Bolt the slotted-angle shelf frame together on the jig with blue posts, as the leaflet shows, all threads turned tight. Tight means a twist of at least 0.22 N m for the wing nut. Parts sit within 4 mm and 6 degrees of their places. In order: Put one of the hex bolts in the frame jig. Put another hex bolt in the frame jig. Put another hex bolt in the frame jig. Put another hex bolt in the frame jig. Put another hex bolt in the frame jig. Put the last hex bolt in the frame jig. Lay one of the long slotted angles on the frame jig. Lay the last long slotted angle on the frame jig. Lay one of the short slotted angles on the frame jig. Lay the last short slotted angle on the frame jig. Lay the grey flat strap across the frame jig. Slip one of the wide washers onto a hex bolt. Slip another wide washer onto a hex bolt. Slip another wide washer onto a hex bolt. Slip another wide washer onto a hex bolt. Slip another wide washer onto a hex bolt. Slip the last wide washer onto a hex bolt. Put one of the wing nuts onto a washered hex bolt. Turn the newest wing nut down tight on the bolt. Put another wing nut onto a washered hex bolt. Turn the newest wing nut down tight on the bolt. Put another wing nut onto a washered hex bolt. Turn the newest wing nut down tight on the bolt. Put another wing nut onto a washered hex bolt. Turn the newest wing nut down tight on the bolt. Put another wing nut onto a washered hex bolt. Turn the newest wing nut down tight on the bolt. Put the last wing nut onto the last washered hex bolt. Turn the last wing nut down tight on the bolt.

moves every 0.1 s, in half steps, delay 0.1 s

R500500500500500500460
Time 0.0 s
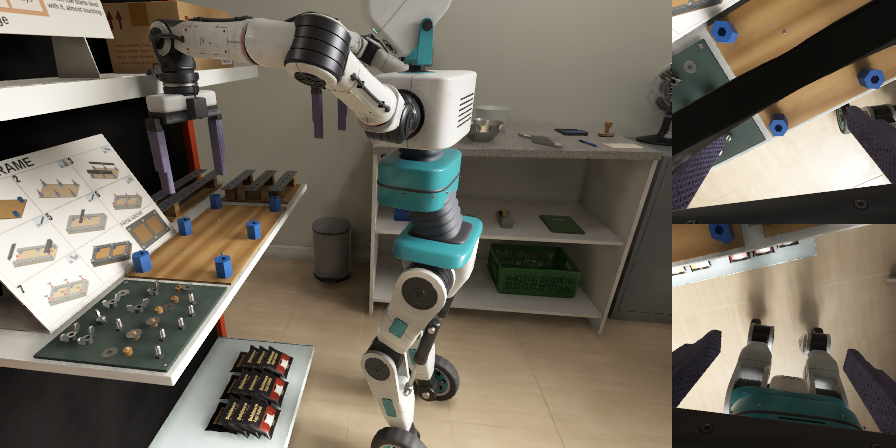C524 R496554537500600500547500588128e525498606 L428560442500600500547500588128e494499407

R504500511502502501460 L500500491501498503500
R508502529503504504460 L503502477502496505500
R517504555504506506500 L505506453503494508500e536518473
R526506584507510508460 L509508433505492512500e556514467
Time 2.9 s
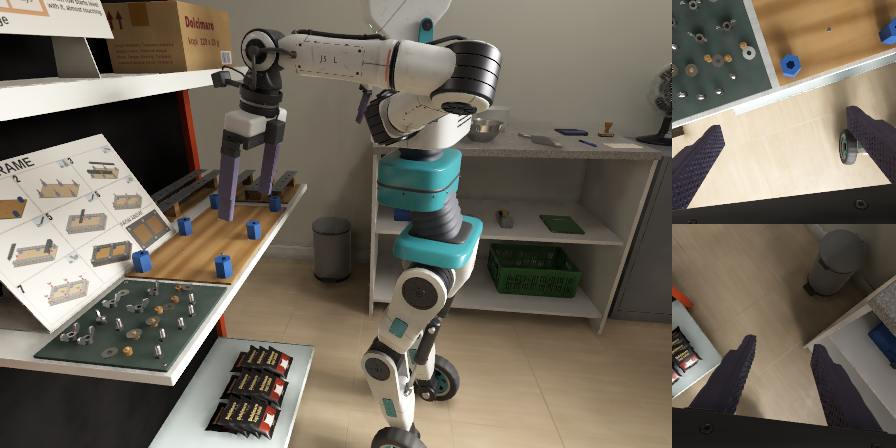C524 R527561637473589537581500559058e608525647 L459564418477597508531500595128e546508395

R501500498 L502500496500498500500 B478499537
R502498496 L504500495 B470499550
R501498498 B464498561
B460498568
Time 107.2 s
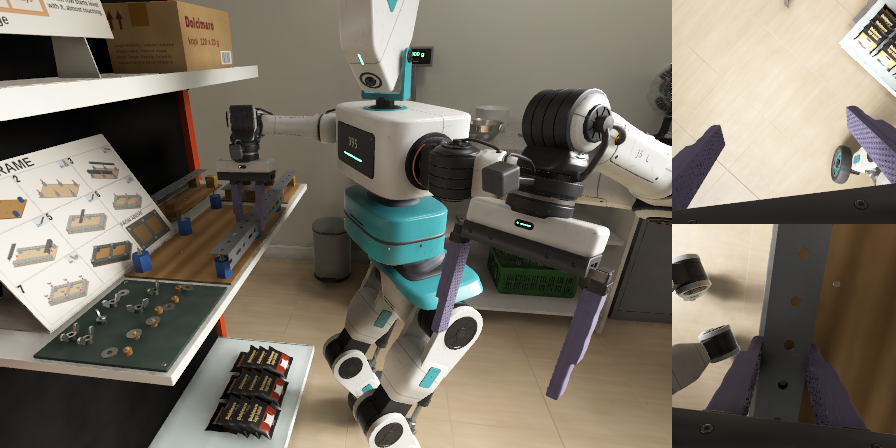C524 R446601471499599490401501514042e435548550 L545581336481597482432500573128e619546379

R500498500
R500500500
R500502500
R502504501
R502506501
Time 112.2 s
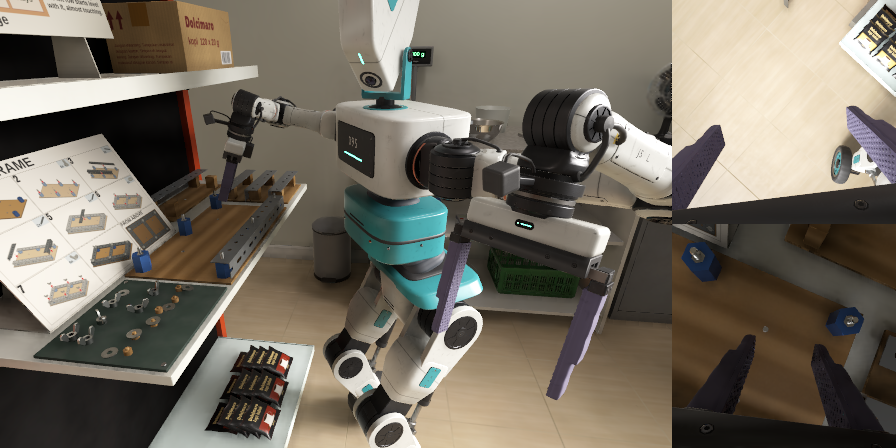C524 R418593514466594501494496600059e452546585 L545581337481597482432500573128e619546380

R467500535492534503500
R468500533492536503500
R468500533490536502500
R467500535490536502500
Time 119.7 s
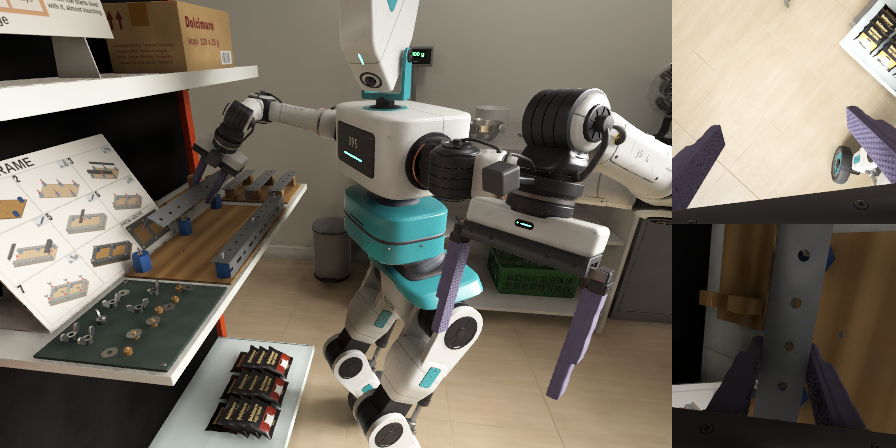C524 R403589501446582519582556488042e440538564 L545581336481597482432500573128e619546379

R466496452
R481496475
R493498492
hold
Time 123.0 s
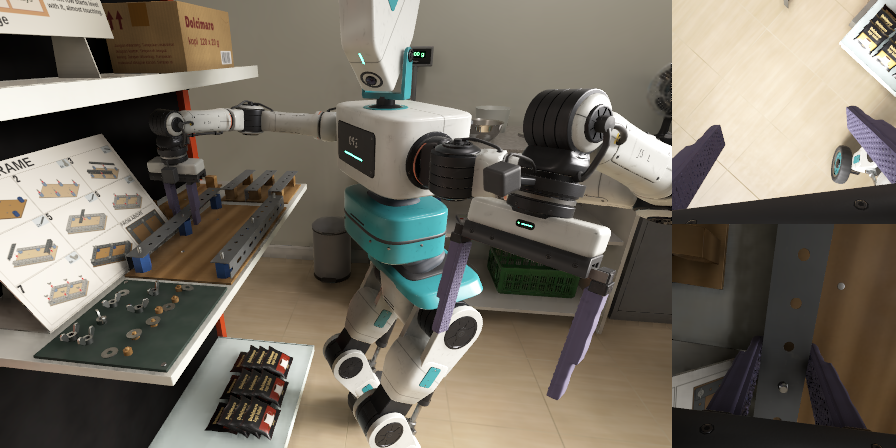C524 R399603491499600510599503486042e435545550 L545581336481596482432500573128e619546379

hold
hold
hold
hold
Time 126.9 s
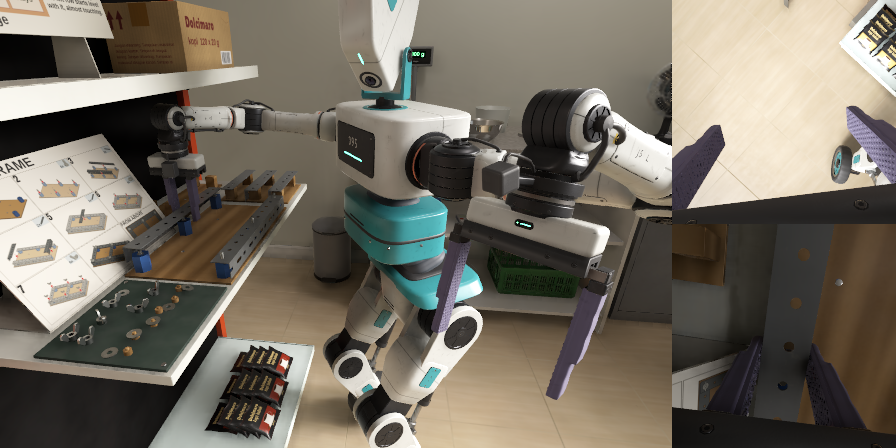C524 R399601490499600505599502486042e435544552 L545581336481597482432500573128e619546379

hold
R500500500
R500502500
R500504500
R500506500
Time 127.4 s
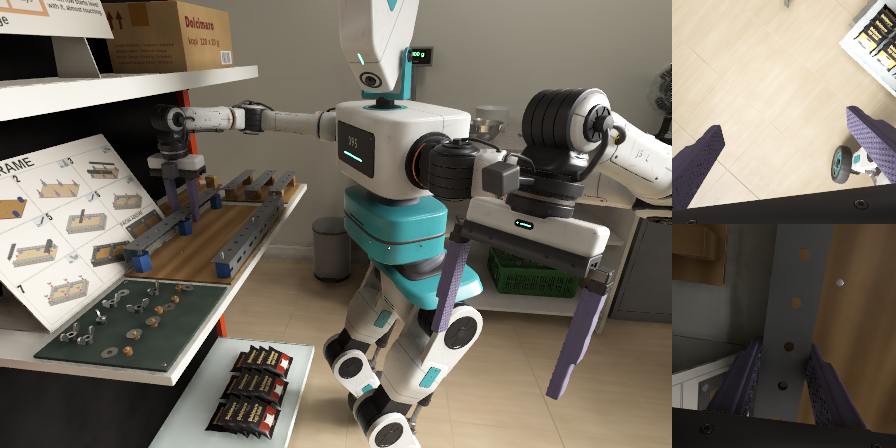C524 R399601490499600505599502486042e435544552 L545581336481597482432500573128e619546379

R500508500
R501510498
R501510498
R501510498
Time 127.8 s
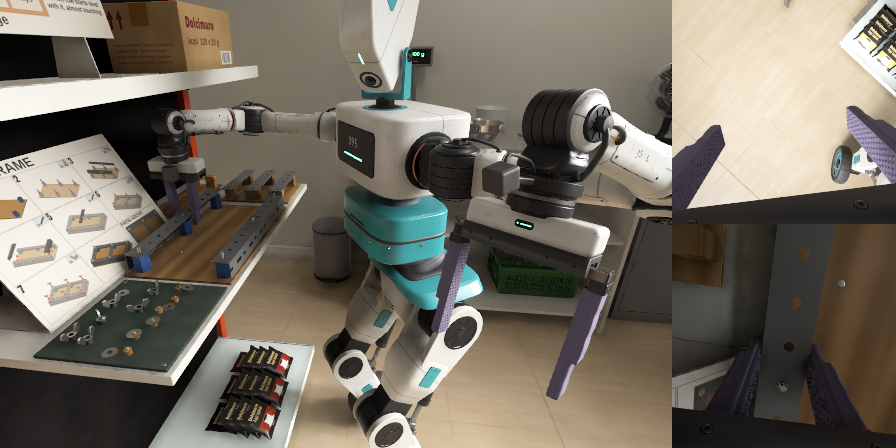C524 R399603490499600506599502486042e435545552 L545581336481597482432500573128e619546379

R500498500
hold
hold
hold
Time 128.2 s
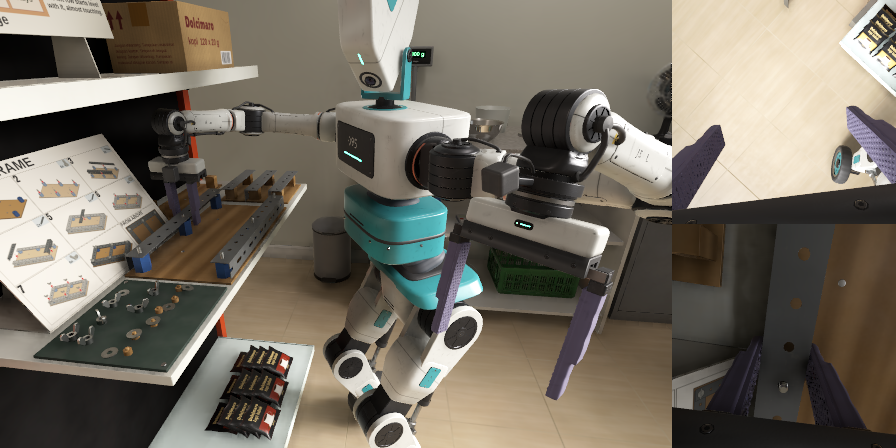C524 R399604490499600505599502486042e435546552 L545581336481597482432500573128e619546380

hold
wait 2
R501498498
R501500498
R500504500
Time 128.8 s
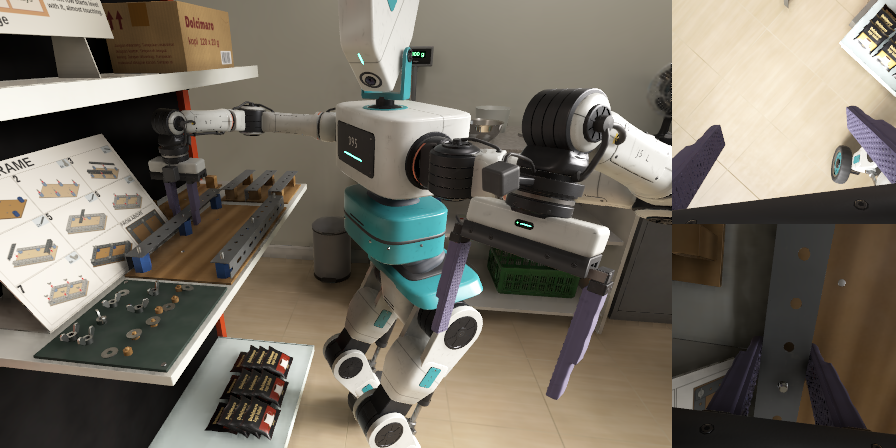C524 R399604490499600505599502486042e435546552 L545581336481597482432500573128e619546379

R500506500
R499506502
R501506503
R502506501504500500500
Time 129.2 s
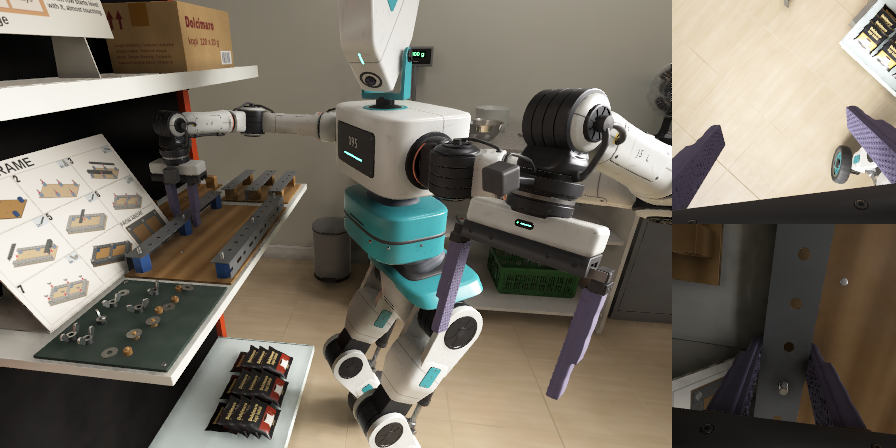C524 R399605490498600503599502486042e435546553 L545581337481597482432500573128e619546379

R500504500
R500502500
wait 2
R500502500502500501510
R500502500502500501507
hold
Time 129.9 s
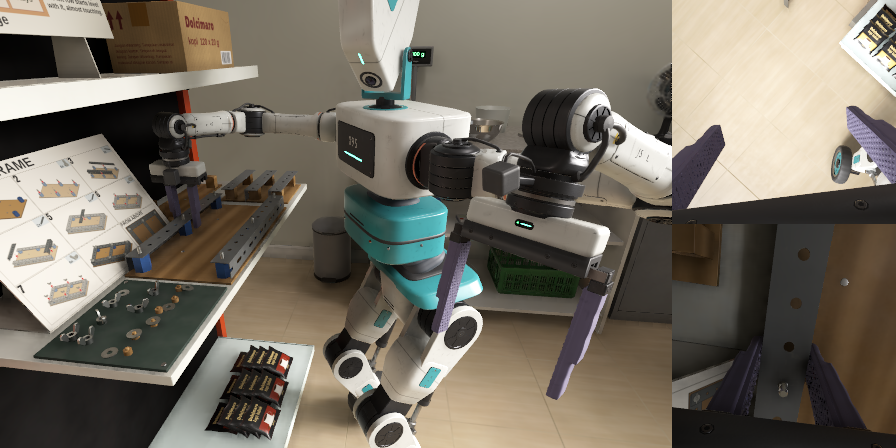C524 R399606490499600504599502486042e435547553 L545581337481597482432500573128e619546379

hold
hold
hold
R500494500
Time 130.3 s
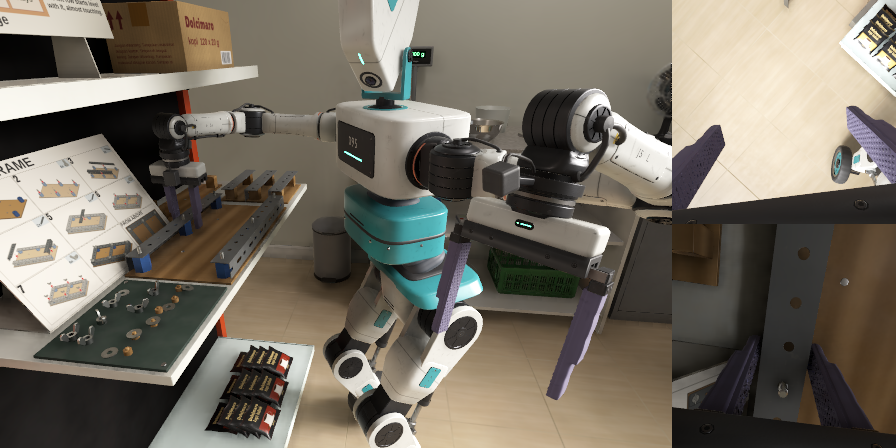C524 R399606490499600505599502486049e435547553 L545581336481597482432500573128e619546379

R500476500
R500456500
R500448500
R501452503498500499500
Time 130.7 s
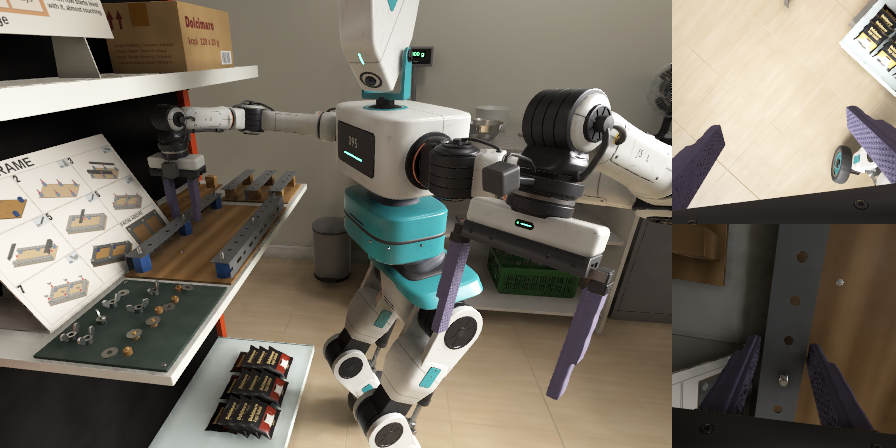C524 R399600490498600505599502486049e435545552 L545581336481597482432500573128e619546379

R506472510493500501500
R514494520487500500509
R524506532475500501500
R532506543468500502500
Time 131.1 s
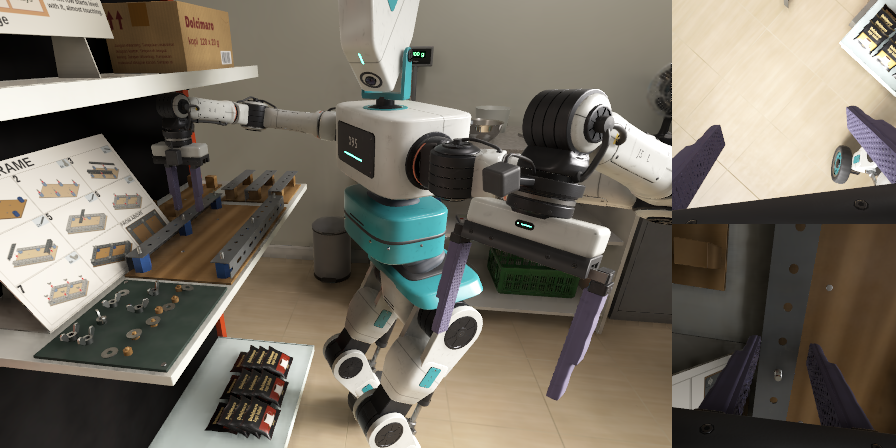C524 R401595493498600497599502486049e437543557 L545581336481597482432500573128e619546379

R541502556469500500500
R550500562475500501500
R556500572487500500500
R563500580494498499500
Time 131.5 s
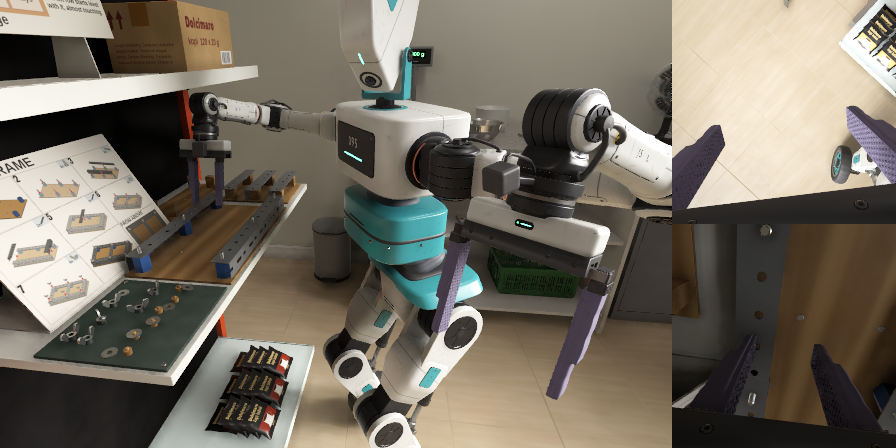C524 R411595505496597477599501485058e449548581 L545581337481597482432500573128e619546379

R565500585
R564498587501500498500
R565498585
R565498585
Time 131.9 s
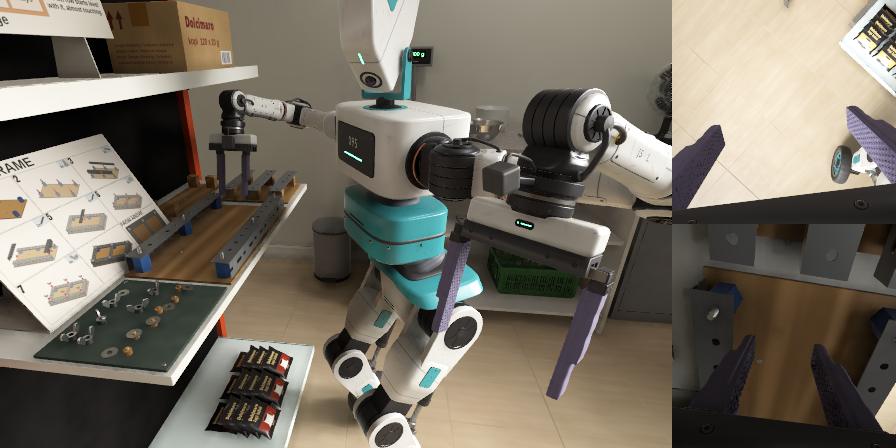C524 R425595524495597475599501486058e467549599 L545581337481597482432500573128e619546379

R565498585
R565498585
R565498585e610506530
R565500585e613512520
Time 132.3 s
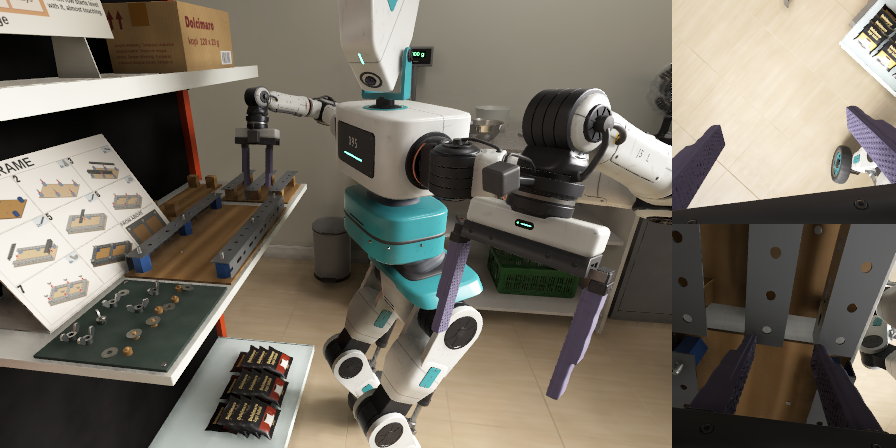C524 R439595542496597475599501486058e491548609 L545581336481597482432500573128e619546379

R565500585e614512509
R559498580e605512500
R544498560e573510496
R529498536e540508495
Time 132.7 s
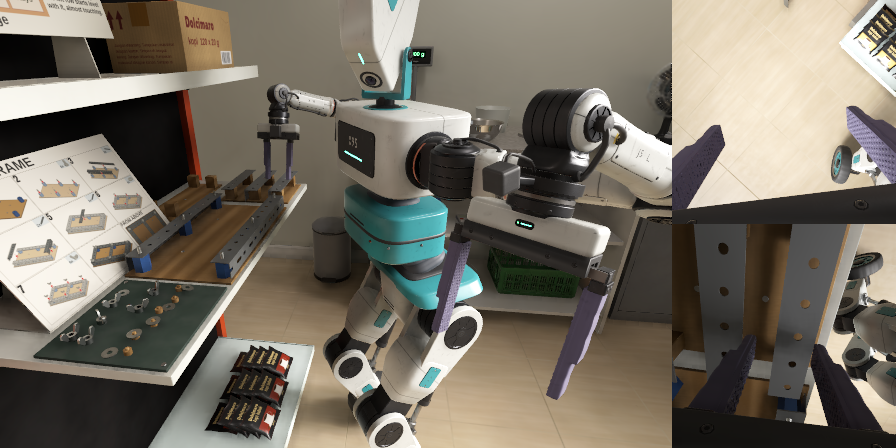C524 R452594560496597475599501486058e516551612 L545581337481597482432500573128e619546379

R512500517e519502498
R504500506e504500500
R499500502
hold
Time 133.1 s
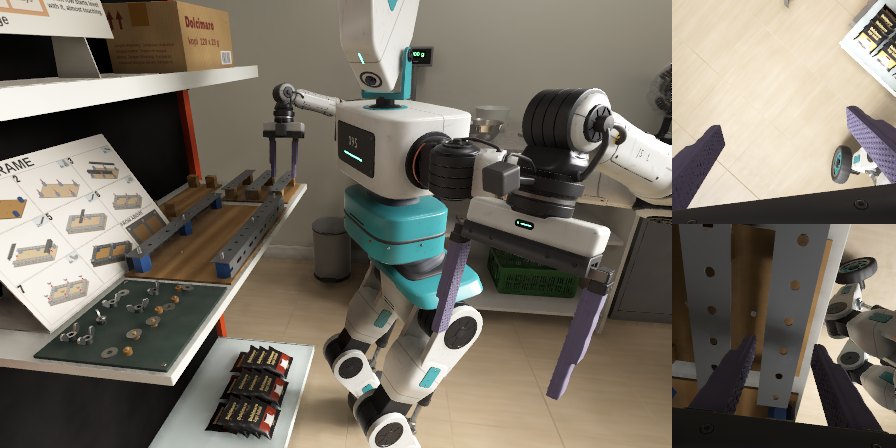C524 R455594563496597475599500486058e522551611 L545581337481597482432500573128e619546380

R498500499500500500497
R500508500
R499516502
R499526502
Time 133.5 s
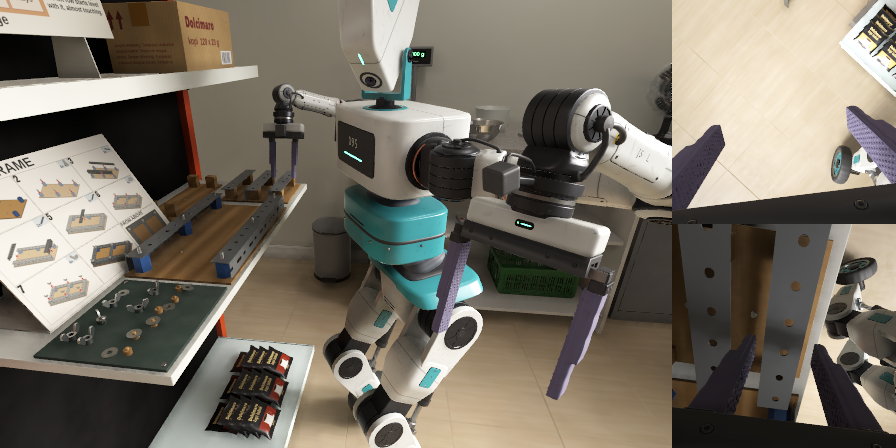C524 R455595563496597475599500486058e522551611 L545581336481597482432500573128e619546379

R499532502
R499532502
R499528502
R500520500
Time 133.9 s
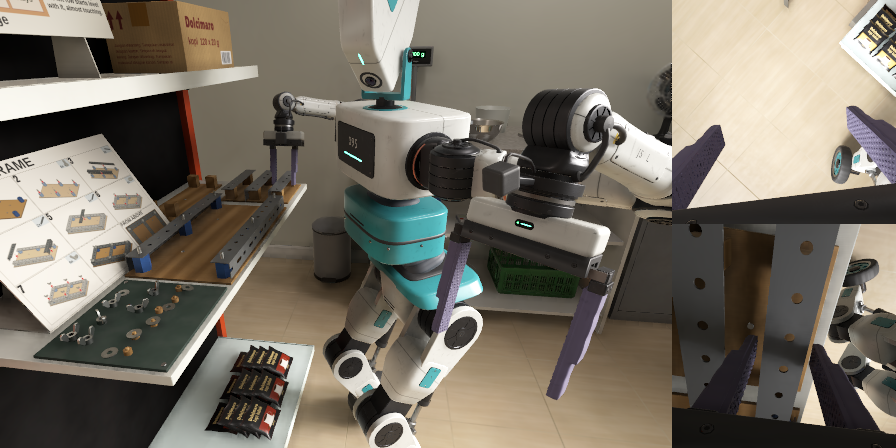C524 R455602564496597475599500486055e524551611 L545581336481597482432500573128e619546379

R500512500
R500506500
hold
hold
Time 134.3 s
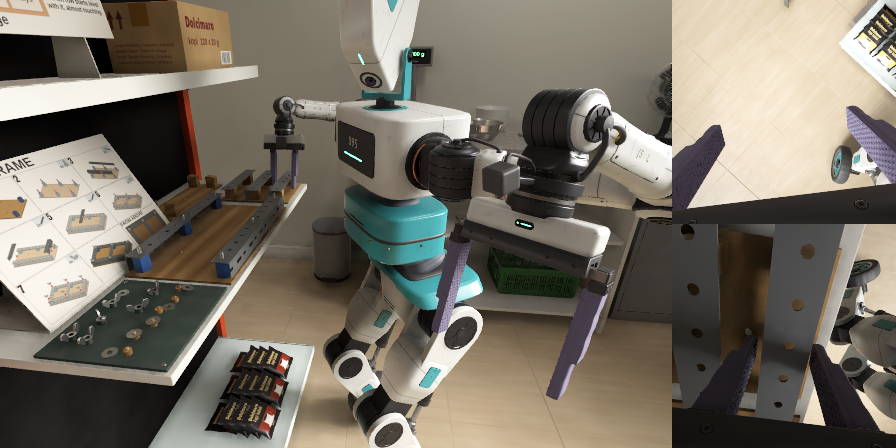C524 R455604564496597475599500486055e525551611 L545581336481597482432500573128e619546379

R500500500500500500460
R500500500500500500460
R500500500500500500460
R500500500500500500460
R500500500500500500490
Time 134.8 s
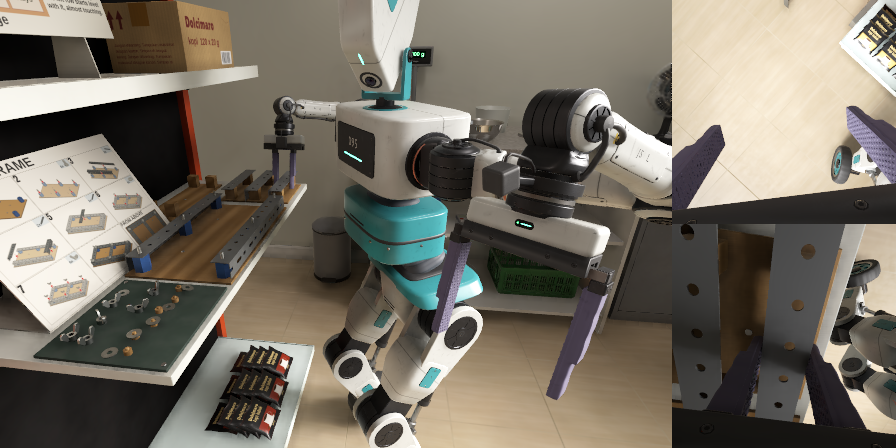C524 R455604564496597475599500486042e525551611 L545581336481597482432500573128e619546379

R500500500500500500490
R500494500500500500490
R500478500
R498460499
R500448500e481506502
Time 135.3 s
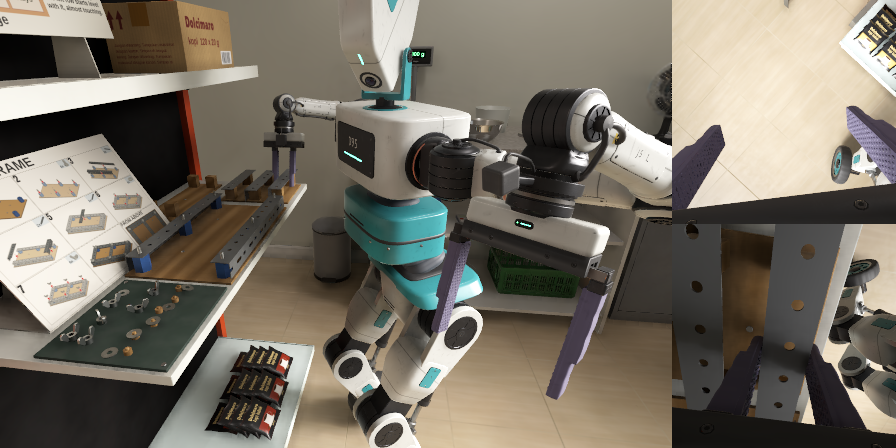C524 R455601564496597475599500486042e525551611 L545581337481597482432500573128e619546379

R501446498
R497460496500502500500
R495476493500508500500
R489486481500518500500
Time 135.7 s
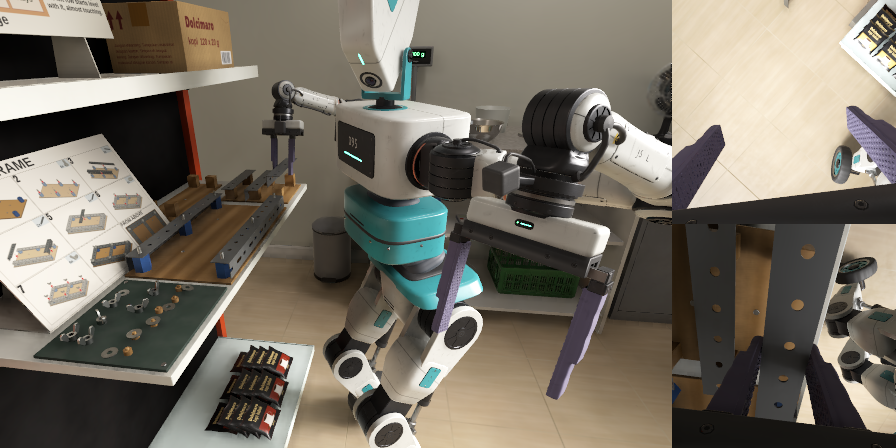C524 R454592563496597475599500484042e521551611 L545581337481597482432500573128e619546379

R482490469500526500500
R478494463500532500500
R476498459500534500500
R476500459500536500500
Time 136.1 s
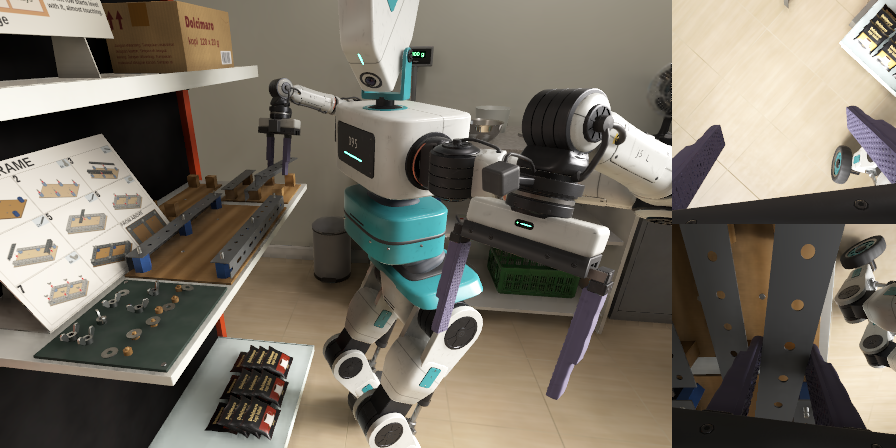C524 R450590556491597477593500464042e516549612 L545581336481597482432500573128e619546379

R475498461499536502500
R476498459497536501500
R477498462500536500500
R477498460500536500500
